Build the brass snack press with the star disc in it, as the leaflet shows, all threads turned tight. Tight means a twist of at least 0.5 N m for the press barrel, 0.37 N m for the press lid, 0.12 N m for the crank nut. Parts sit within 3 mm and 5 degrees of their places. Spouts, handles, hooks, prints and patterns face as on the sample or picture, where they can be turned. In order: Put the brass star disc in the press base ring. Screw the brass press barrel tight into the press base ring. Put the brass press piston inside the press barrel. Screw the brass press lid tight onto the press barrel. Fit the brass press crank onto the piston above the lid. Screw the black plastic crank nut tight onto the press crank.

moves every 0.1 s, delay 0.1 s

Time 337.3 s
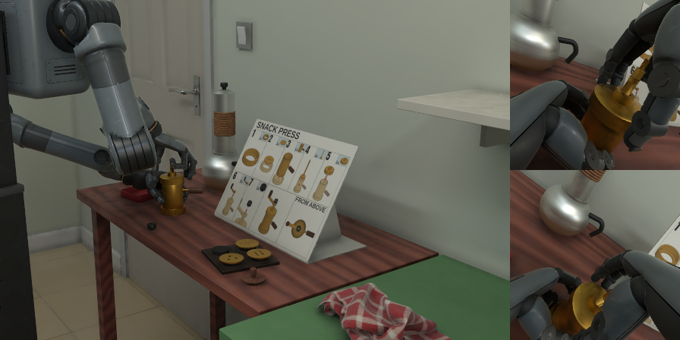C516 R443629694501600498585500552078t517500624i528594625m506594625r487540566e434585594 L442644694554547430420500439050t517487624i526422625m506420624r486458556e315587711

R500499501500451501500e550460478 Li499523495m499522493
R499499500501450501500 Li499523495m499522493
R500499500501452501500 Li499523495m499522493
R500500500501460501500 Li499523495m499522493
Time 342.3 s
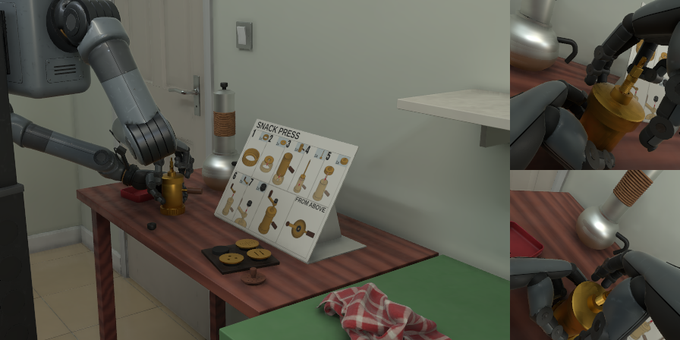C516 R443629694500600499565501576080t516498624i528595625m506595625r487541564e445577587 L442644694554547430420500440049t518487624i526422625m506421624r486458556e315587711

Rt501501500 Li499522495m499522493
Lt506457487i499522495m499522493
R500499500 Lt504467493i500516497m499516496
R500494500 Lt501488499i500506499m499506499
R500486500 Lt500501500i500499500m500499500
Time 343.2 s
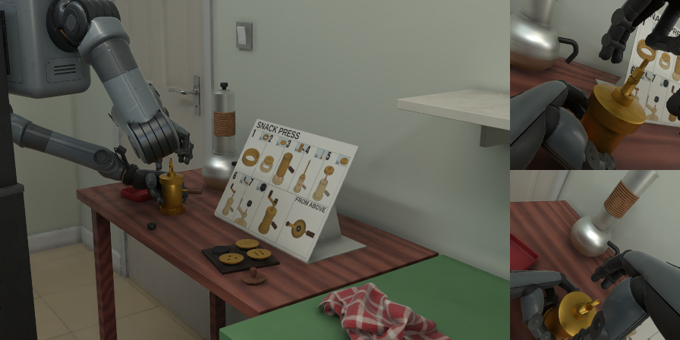C516 R444617694501600499564500577077t517500624i528594625m506594625r487540566e446577587 L442644694554547430421500439055t518491624i527420625m506419624r486458556e315587711

R521510494499487497500e519480487 Lt500509499i501490500m500490500r500501505
R524530494499485497500e518478486 Lt499512500i501486500m500485500r500501505
R523528497498483497500 Lt499512500i501487500m500484500r500501506
R521514502498482496500 Li501491500m500490500r500501505
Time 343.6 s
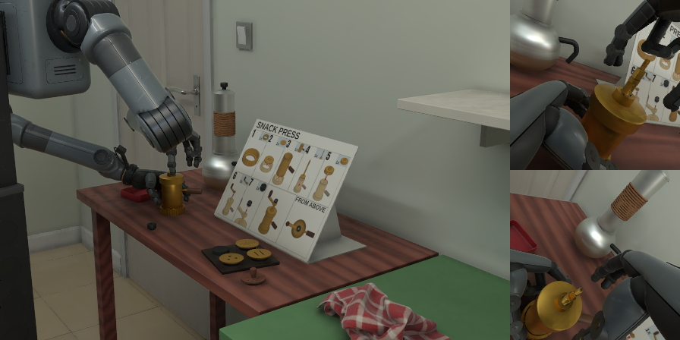C516 R454623692506600497545500589077t517500624i528593625m506594625r487540566e455567582 L442644694554547430421500439084t517504623i528405625m506402625r487459562e314587711

R517494507498482496500 Lt500503500m500497500
R513478511497482497500 Lm500501500r500500502
R510467513497482497500
R509463511497483497500 Lr500500501
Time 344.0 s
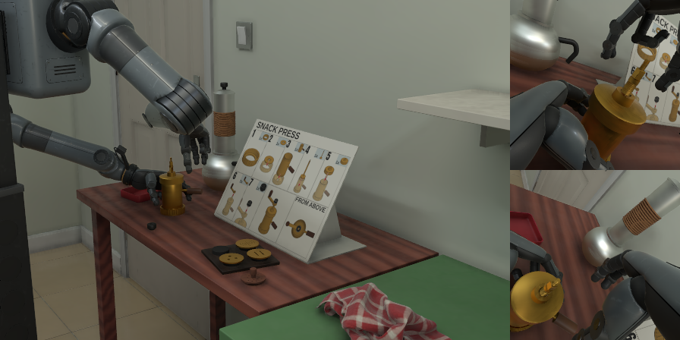C516 R460618695511599495523502597077t517500624i528593625m506594625r487540566e463560585 L442644694554547430421500439090t517507623i528400625m506399625r487460566e315587711

R510467503497483497500
R511474494496482497500
R511484485496483498500
R510493481497486498500
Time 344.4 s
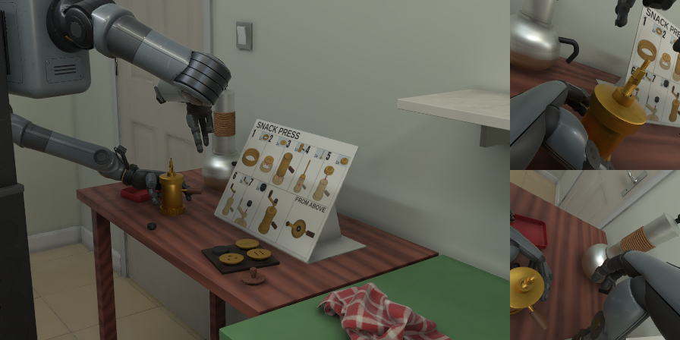C516 R465605695517598494497506600077t517500624i528593625m506594625r487540566e473546587 L442644695554546430421500439090t517507623i528400625m506400625r487460567e315587711

R507503484498491499500
R504508491498495499500
R502507496
hold
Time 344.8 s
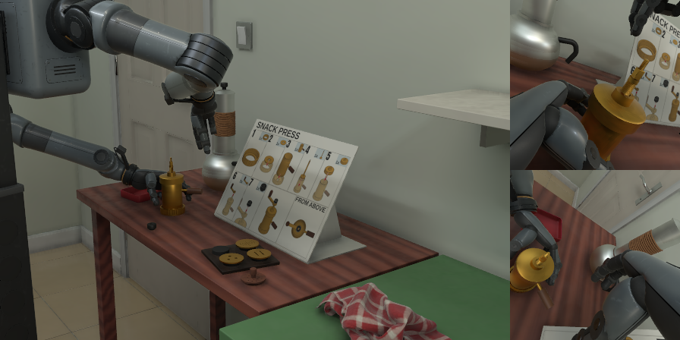C516 R468606689520598493485510598077t517500624i528593625m506594625r487540566e474536583 L442644694554547430421500439090t517507623i528400625m506400625r487460567e315587711

hold
hold
Re503493502
Re507483505
Re509477507
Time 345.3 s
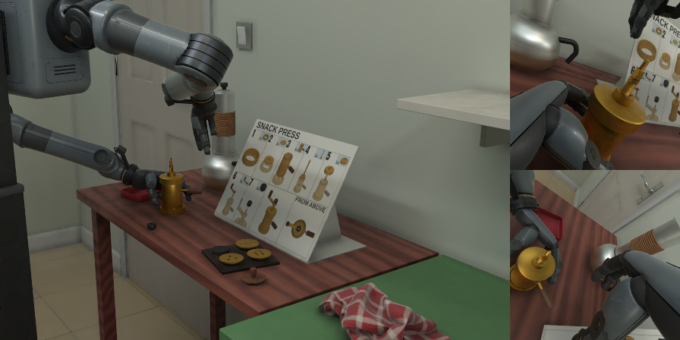C516 R468606689520598493485510598077t517500624i528593625m506594625r487540566e476533584 L442644694554547430421500439090t517507623i528400625m506400625r487460567e315587711

Re508478507
R499500500e507480508
Re506482508
Re505483507
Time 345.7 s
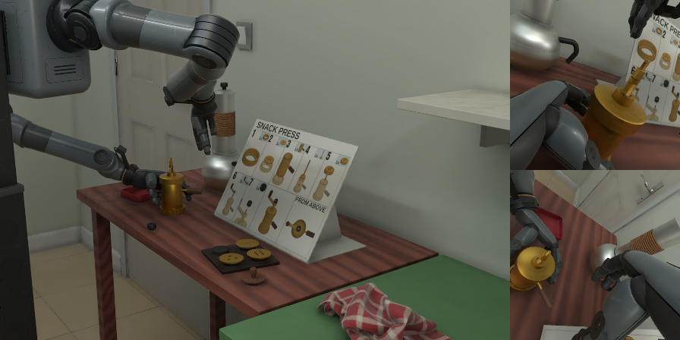C516 R468606689520598493485510598077t517500624i528593625m506594625r487540566e478526586 L442644695554547430421500439090t517507623i528400625m506400625r487460567e315587711

Re505484509
R500501500
hold
R500500499
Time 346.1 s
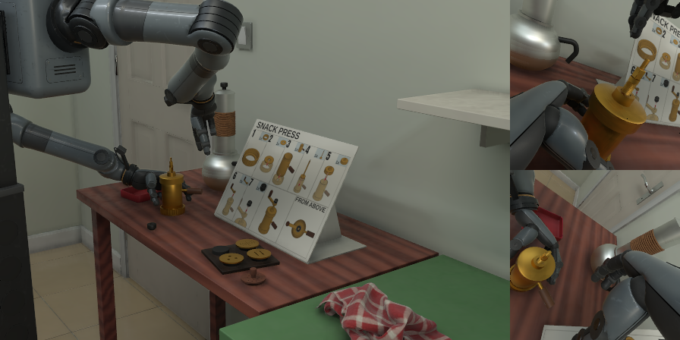C516 R468606690520598493485510598077t517500624i528593625m506594625r487540566e480520589 L442644694554547430421500439090t517507623i528400625m506400625r487460567e315587711

hold
hold
hold
L499500499 B501500501
R499500501500499501500 L498500497 B503500502
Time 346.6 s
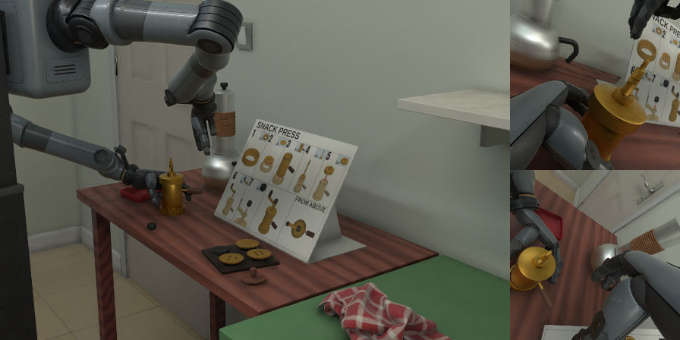C516 R468606689520598493485510598077t517500624i528593625m506594625r487540566e480520589 L442644694554547430421500439090t517507623i528400625m506400625r487460567e315587711

R499500502 L497500495 B505500503
L496500494 B508500504
R499500502 L495500492500501500500 B510500506
R499500503 L494500490 B512500507
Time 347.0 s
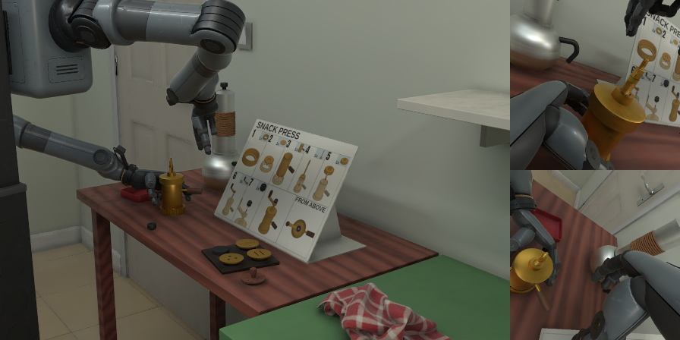C516 R469606692519598494484509598077t517500624i528593625m506594625r487540566e482520592 L441644694554547430421500439090t517507623i528400625m506400625r487460567e314588710

R499500503500499500500 L493500488 B513500508
R500500502 L492500486500501500500 B515500508
L492500484 B515500508
L493500484500502500500 B515500508
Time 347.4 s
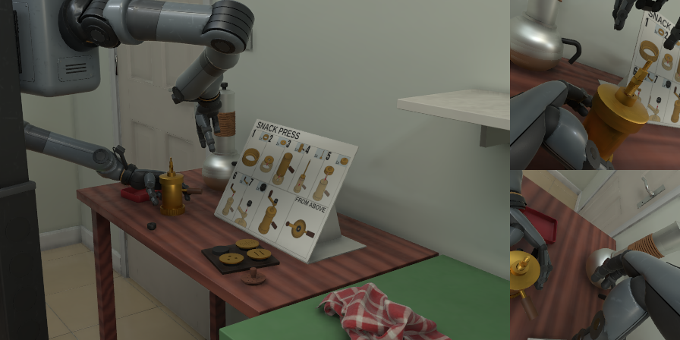C516 R471606701519598494481509598077t517500624i528593625m506594625r487540566e488521601 L441644695555547431422500438090t517507623i528400625m506400625r487460567e313588709

L493500484 B515500508
L493500484500502500500 B515500507
L494500485 B515500507
L495500486500501500500 B513500507
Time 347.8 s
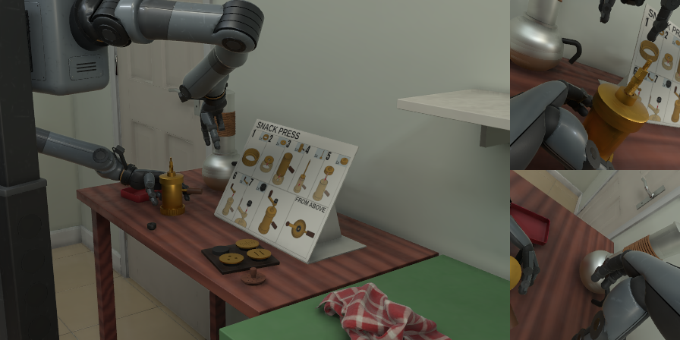C516 R474606707520598495479509597077t517500624i528593625m506594625r487540566e492521607 L441644695555547431422500438090t517507623i528400625m506400625r487460567e313588709

L495500488500501500500 B511500506
R500499498 L496500489 B510500505
R500499497 L497500491500501500500 B508500503
R500500498500501499500 L499499494500502500500 B505500502
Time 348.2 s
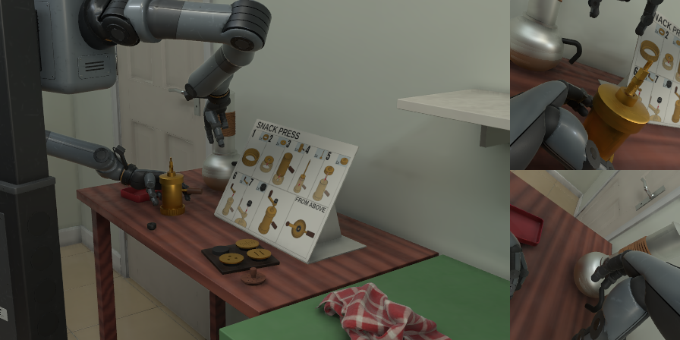C516 R476606713520598495477510597077t517500624i528593625m506594625r487540566e495521613 L441644695555547431422500438090t517507623i528400625m506400625r487460567e313588709

R501500498 L499499496
L500500497
R500499497 L500500498
R500500498
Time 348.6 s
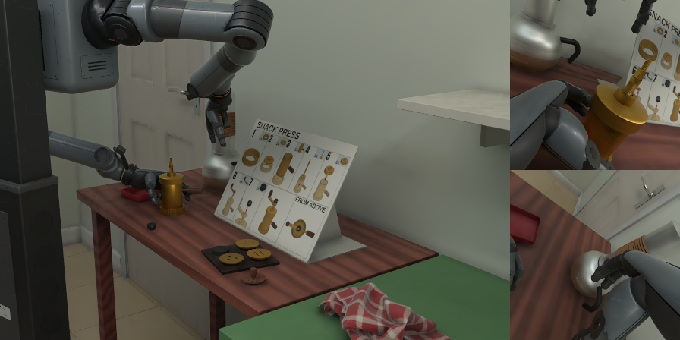C516 R477606714520598495477510597077t517500624i528593625m506594625r487540566e496521614 L441644695554547430421500439090t517507623i528400625m506400625r487460567e314588710

hold
hold
hold
hold
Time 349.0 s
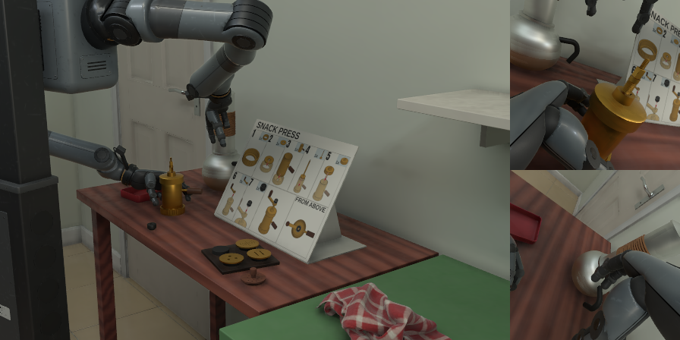C516 R477606713520598495477510597077t517500624i528593625m506594625r487540566e496520614 L441644695554547430421500439090t517507623i528400625m506400625r487460567e314588710

R500500500
R504502503500499500500t500505500i500495500m500494500
R510504507499498500500t500511500i499489500m500488500
R520508513498495500500t500511500i499489500m500488500
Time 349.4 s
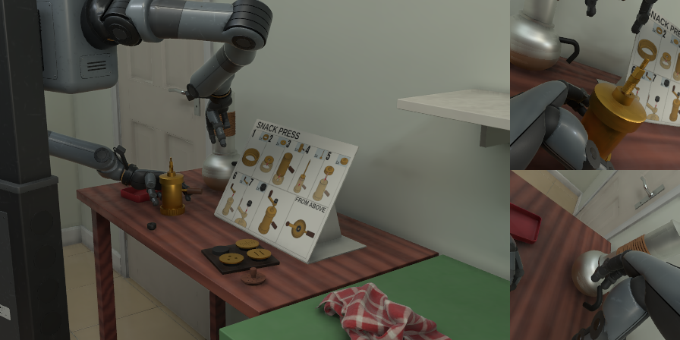C516 R477607714521598495477510597075t517501624i528592625m506592625r487540566e496521614 L441644694554547430421500439090t517507623i528400625m506400625r487460567e314588710

R529510518497493500500t500510500i499489500m500488500
R534509519496491500500t500510500i499490500m500495500
R536506517496490500500t500508500i500495500m500495500
R538504512497488499500t500502500i500496500m500496500
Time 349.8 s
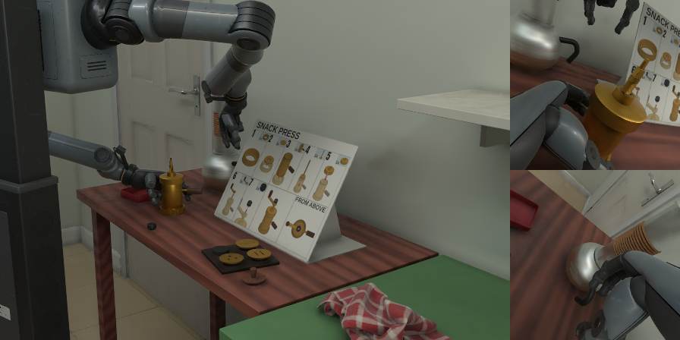C516 R489610720521598493468514594046t517515624i526577625m506578625r487540566e498521622 L441644695554547430421500439090t517507623i528400625m506400625r487460567e314588710

R540502506498486498500t500503500
R540502500500484497500t500505499i500495499m500497499
R540502495501483497500t500501500i500499500m500499500
R539502489501482496500t499500500i500501500
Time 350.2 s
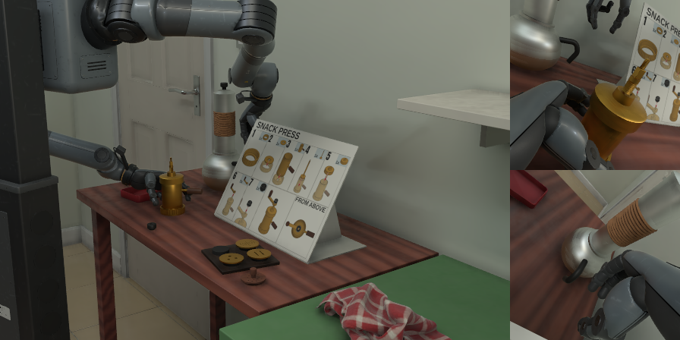C516 R506611724524597494450517585037t517520624i526573625m506574625r487540566e500519629 L441644695554547430421500439090t517507623i528400625m506400625r487460567e314588710

R537501485501482495500t500499500
R534500482501482495500
R533499480501482495500
R532502478502482493500
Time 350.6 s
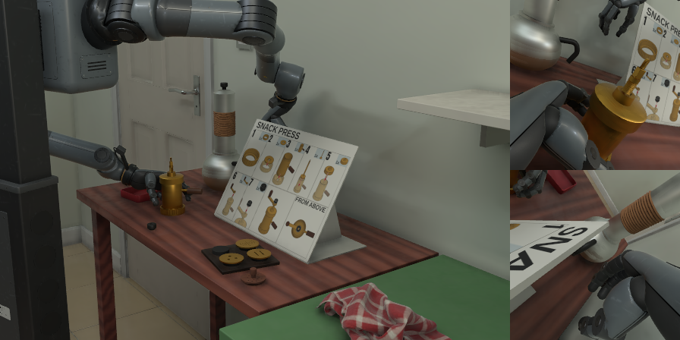C516 R522612718531595503431520570037t517520624i526574625m506573625r487540566e500519628 L441644695554547430421500439090t517507623i528400625m506400625r487460567e314588710

R531507478502483492500
R529514478502484493500e499506497
R528520478502485493500e499508499
R524523476502488494500e499509499
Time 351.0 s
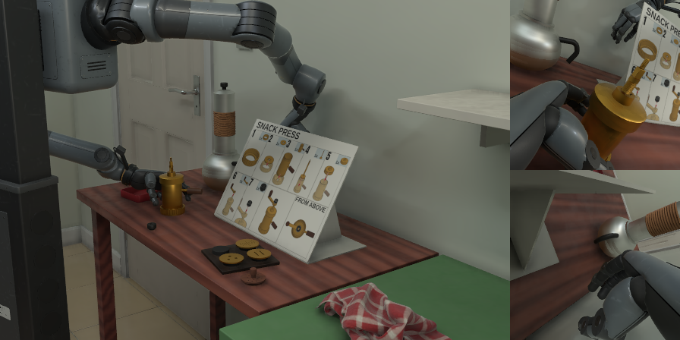C516 R537615708538591516417526549037t517520624i526574625m506573625r487540566e499522626 L441644695554547430421500439090t517507623i528400625m506400625r487460567e314588710

R519521475501491497500
R513515479501494499500
R507509486501496500500
R503504493
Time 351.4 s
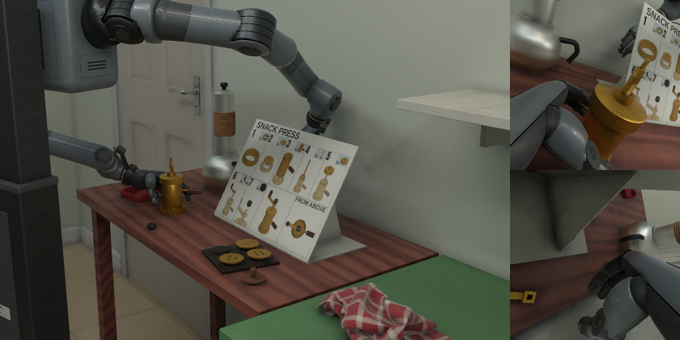C516 R544623699540589522413529540037t517520624i526574625m506573625r487540566e499526625 L441644695554547430421500439090t517507623i528400625m506400625r487460567e314588710

hold
hold
hold
hold
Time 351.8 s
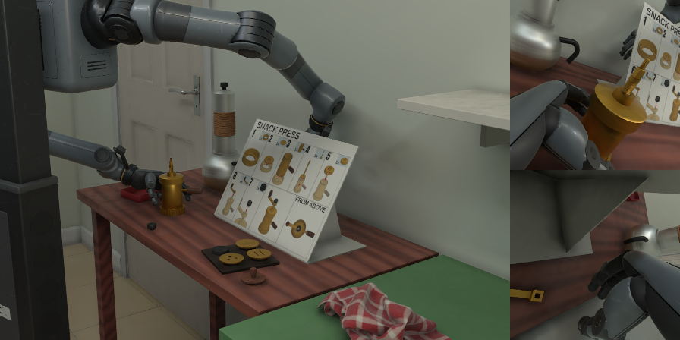C516 R544624697539589523412529539037t517520624i526574625m506573625r487540566e499526625 L441644695554547430421500439090t517507623i528400625m506400625r487460567e314588710

R503505496
R505510491500501501500
R507515482500501503500
R508517474499500504500
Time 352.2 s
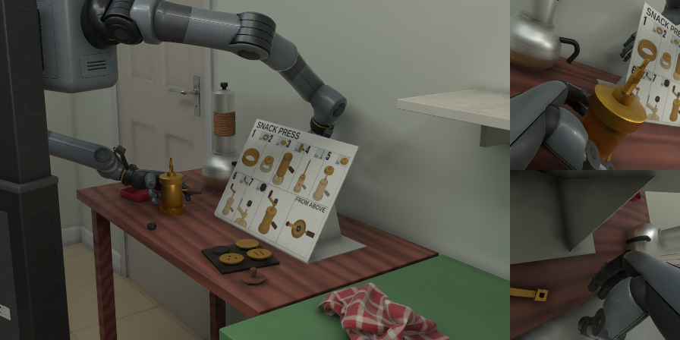C516 R545626695539589523412528539037t517520624i526574625m506573625r487540566e498528625 L441644695554547430421500439090t517507623i528400625m506400625r487460567e314588710

R507516468498500505500
R506513467498502507500
R505512467496504508500
R504514470494507508500
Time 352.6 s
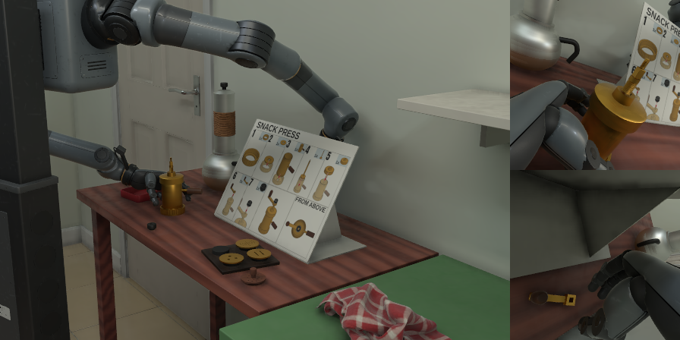C516 R548633683532592521411522540037t517520624i526574625m506573625r487540566e497532624 L441644695554547430421500439090t517507623i528400625m506400625r487460567e314588710

R503517478491511507500
R502519486489514505500
R501518494489514502500
R500517498490512500500e500505513
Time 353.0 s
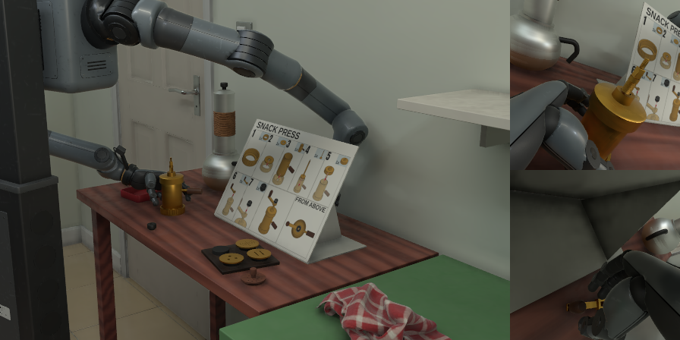C516 R549640672524597506416518551037t517520624i526574625m506573625r487540566e497538628 L441644695554547430421500439090t517507623i528400625m506400625r487460567e314588710

R499512500492509499500
R500507501494506499500
hold
R500501500
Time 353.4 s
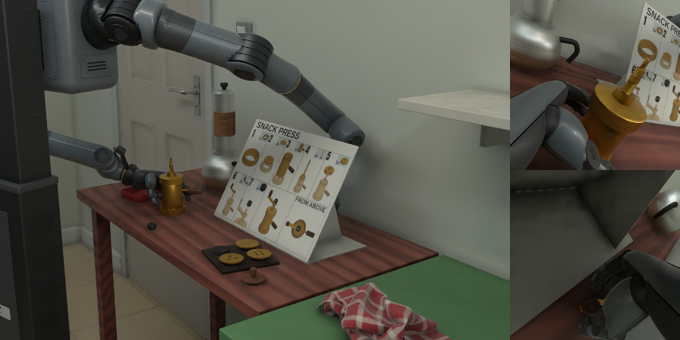C516 R549646671524597490424525560037t517520624i526574625m506573625r487540566e497540633 L441644695554547430421500439090t517507623i528400625m506400625r487460567e314588710

hold
hold
Rt500503500i500497500m500497500
Rt500505500i499495500m500495500
Ri499495500m500495500
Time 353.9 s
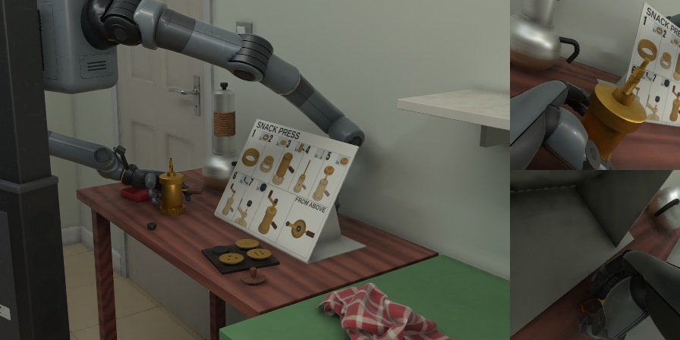C516 R549646671524597490424525560034t517522624i526572625m506572625r487540566e497540633 L441644695554547430421500439090t517507623i528400625m506400625r487460567e314588710

Rt500504500i499494500m500495500
Rt500504500i499494500m500495500
R500500500t500504500i499494500m500494500
Rt500504500i499494500m500494500
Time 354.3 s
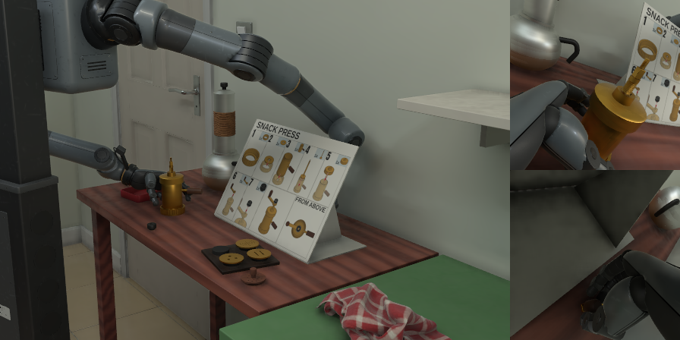C516 R549646671524597490424525560020t517527624i525564625m506564625r487540566e497540633 L441644695554547430421500439090t517507623i528400625m506400625r487460567e314588710

Rt500504500i499494500m500494500
Rt500504500i499494500m500494500
Rt500501500i500497500m500499500
Rt500508498i500496498m500497498r500500499
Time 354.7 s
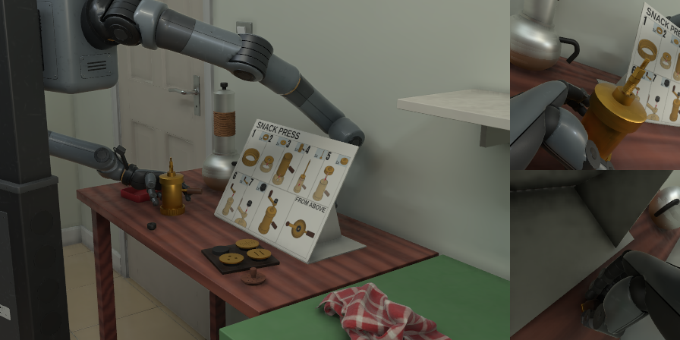C516 R549646671524597490424525560014t517529624i525559626m506559626r487540566e497540633 L441644695554547430421500439090t517507623i528400625m506400625r487460567e314588710

Rt501515495i500494497m500494496r500500497
Rt502517495i499493497m500493496
Rt501512497i500494498m500494498r500500497
Rt501511497r500500497
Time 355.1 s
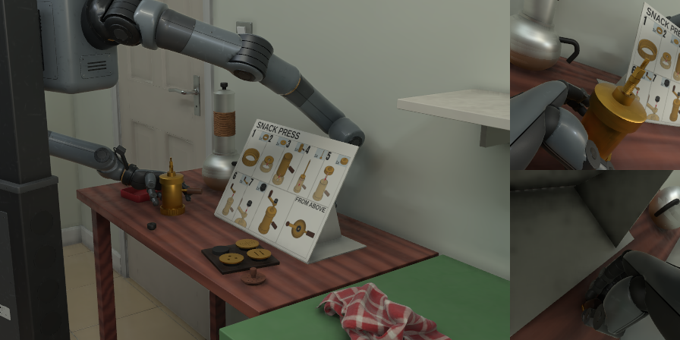C516 R549646671524597490424525560011t517531623i525558625m506559625r487540563e497540633 L441644695554547430421500439090t517507623i528400625m506400625r487460567e314588710

Rr500500497
Rm500494497r500500497
hold
Rr500501497
hold
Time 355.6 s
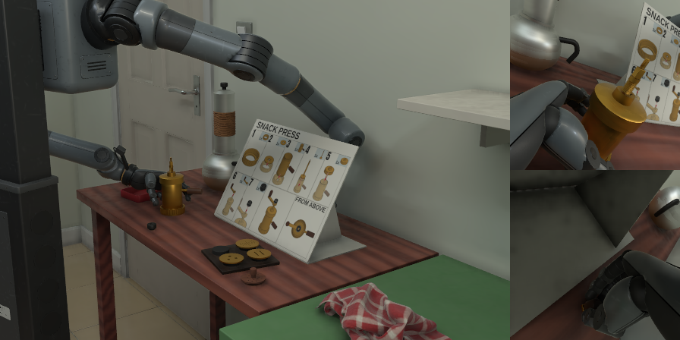C516 R549646671524597490424525560011t517531623i525558625m506559625r487540560e497540633 L441644695554547430421500439090t517507623i528400625m506400625r487460567e314588710

hold
R500498500501499500500r500501499
R500496500503497500500
R500492500505495500500
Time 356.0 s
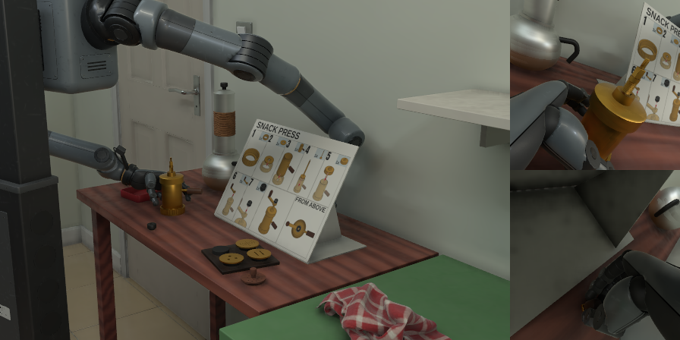C516 R549645671524597491423525559011t517531623i525558625m506559625r487541557e497540633 L441644695554547430421500439090t517507623i528400625m506400625r487460567e314588710

R499488500507493501500
R500486500507491500500
R499488501507491500500
R500491501505494500500t502512496r500501499
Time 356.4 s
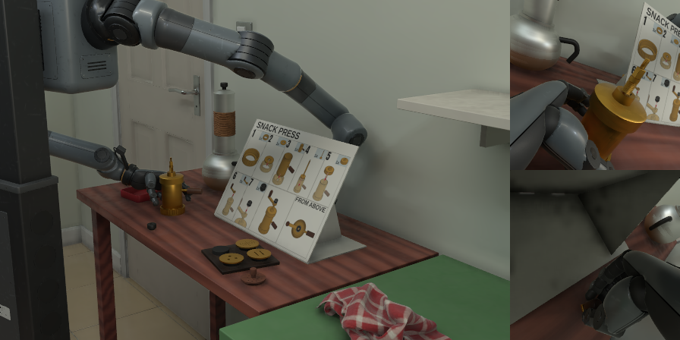C516 R549640672524597503417519552011t517531623i525558625m506559625r487542557e497537628 L441644695554547430421500439090t517507623i528400625m506400625r487460567e314588710

R500494502503496500500t502514496i499493498m500493497
Rt502516495i499491497m500492496r500501500
Rm500491496
hold
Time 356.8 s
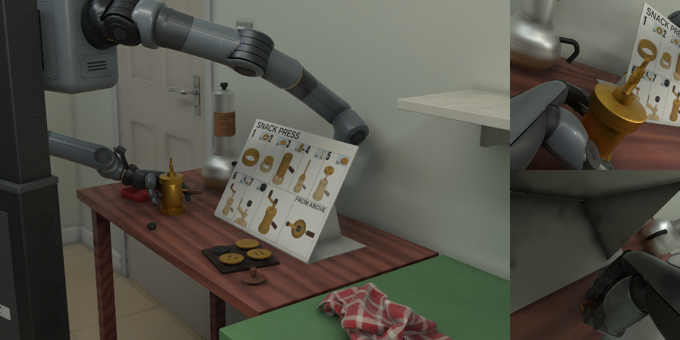C516 R549638673524597508414517548010t517532623i525558625m506559625r486543556e497537628 L441644695554547430421500439090t517507623i528400625m506400625r487460567e314588710

hold
R499497501502498499500
R499494504503496498500
R499490511505493496500
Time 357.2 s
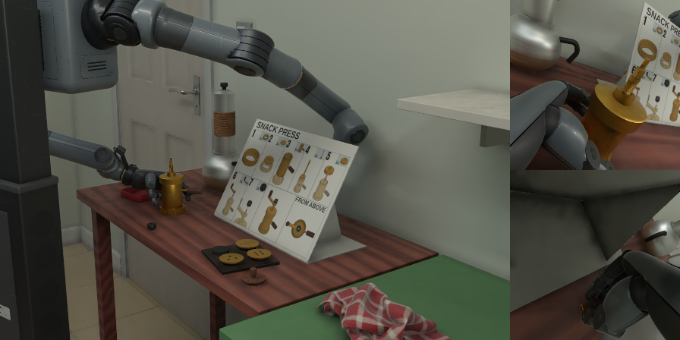C516 R549638673525596510414517547010t517532623i525558625m506559625r486543557e497536627 L441644695554547430421500439090t517507623i528400625m506400625r487460567e314588710

R497487519506492494500
R495487527506493493500
R494487534505496492500t501513496i499492497m500493497
R493484538503498492500t501510497i500493497m500494497e503486502
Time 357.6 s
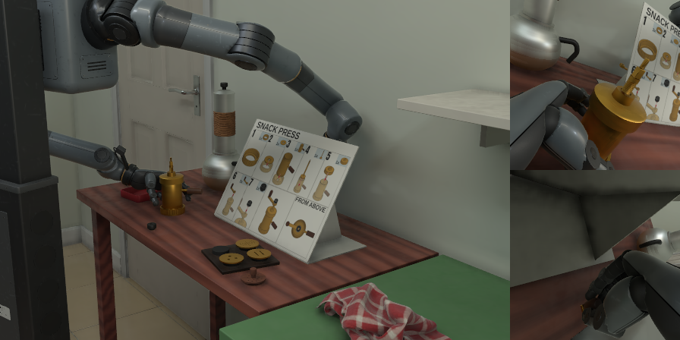C516 R548633683532593520411522540010t517532623i525558625m506559625r486543557e497533624 L441644694554547430421500439090t517507623i528400625m506400625r487460567e314588710

R491480538502499493500
R487476535501501495500
R485474532500504498500i500494498
R481472530499507501500
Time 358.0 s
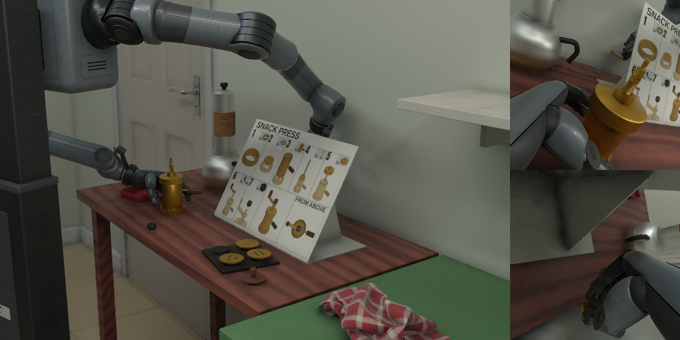C516 R544624699540589522413529541011t517531623i524558624m506559624r486543557e499527625 L441644695554547430421500439090t517507623i528400625m506400625r487460567e314588710

R476474528498510504500
R472477526497514506500t502513496i499493498m500493497
R469481524497516507500t502515496i499492498m500492497e502486505
R467488523498517508500t502516495i499491497m500491496
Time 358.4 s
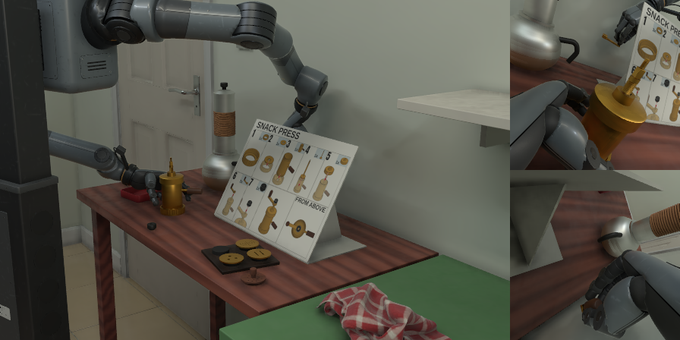C516 R533613710537592512420525554011t517532623i525558625m506559625r486543557e499521626 L441644695554547430421500439090t517507623i528400625m506400625r487460567e314588710

R467495523499518508500
R465500522499519507500
R464501519499519506500t501510497i500494498m500494497
R461499516499519505500
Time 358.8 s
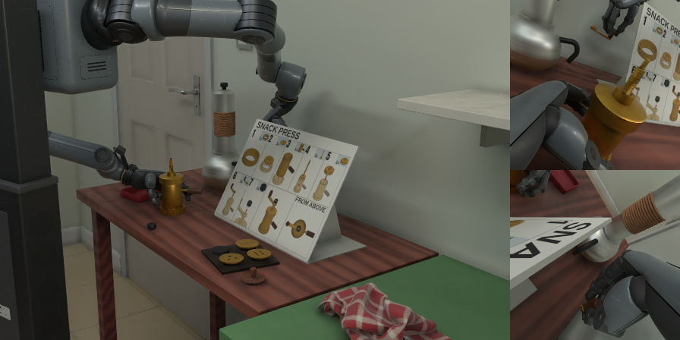C516 R519612720529596502434519573010t517532623i524558625m506559625r486543557e500519629 L441644695554547430421500439090t517507623i528400625m506400625r487460567e314588710

R458497512499519504500
R456497506500519503500t501512497m500493497
R456497499501518503500t502513496i499492497
R456496491502516502500t502515495m500492496
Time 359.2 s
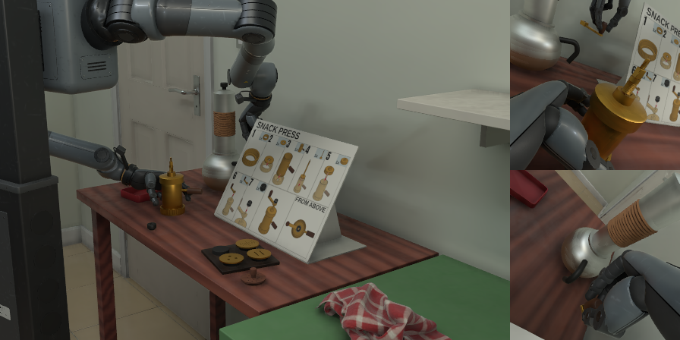C516 R501611724524597493456517588011t517532623i525558625m506559625r486543557e500518629 L441644695554547430421500439090t517507623i528400625m506400625r487460567e314588710

R458494486504514502500t502516495i499491497m500491496
R461492481505511501500
R465490480504509500500
R475490485503506500500
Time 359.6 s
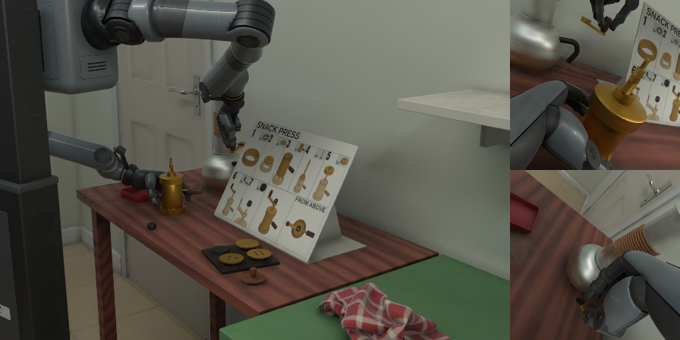C516 R481608716521598494474511596010t517532623i524558625m506559625r486543557e497520617 L441644695554547430421500439090t517507623i528400625m506400625r487460567e314588710

R484493490502504500500
R493497495
hold
hold
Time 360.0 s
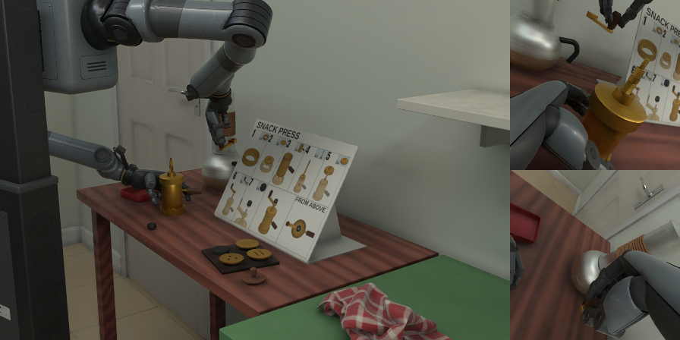C516 R477606713521598495478509597010t517532623i524558625m506559625r486543557e496519614 L441644695554547430421500439090t517507623i528400625m506400625r487460567e314588710

hold
hold
L500500501
L501500502 B498500499
R500500500 L502500503 B496500499
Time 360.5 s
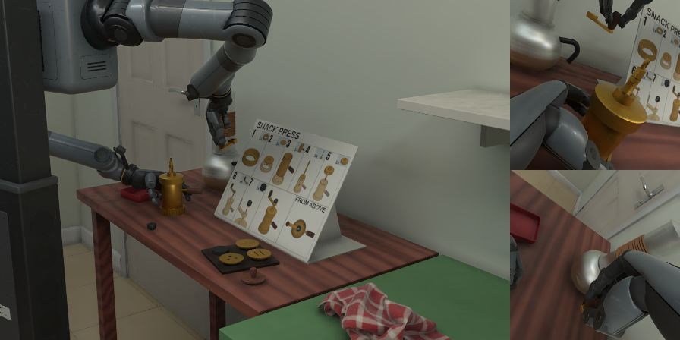C516 R477606713521598495478509597010t517532623i524558625m506559625r486543557e496519614 L441644695554547430421500439090t517507623i528400625m506400625r487460567e314588710

R500500499 L503500504 B495500498
R500500498 L503499505 B494500497
R501500498500501500500 L504499507 B492500496
R501500498 L504500508500499500500 B491500496
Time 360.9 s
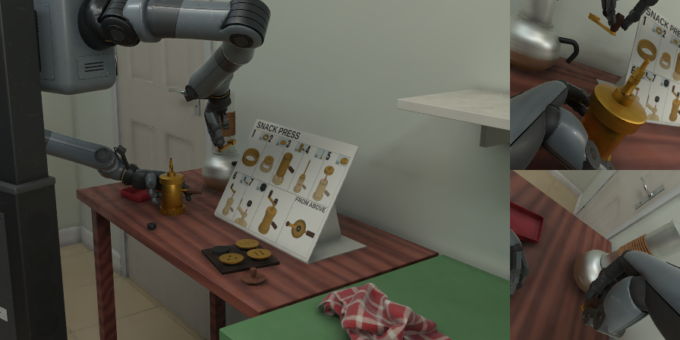C516 R476607710521598495478509597010t517532623i524558625m506559625r486543557e495519612 L441644695554547430421500439090t517507623i528400625m506400625r487460567e314588710

R500499498 L505500509 B490500495
Rt502512496i499492497m500492496 L505500510500499500500 B489500495
Rt501510498i500493498m500493497 L506500512 B488500495
L507500513500499500500 B487500495
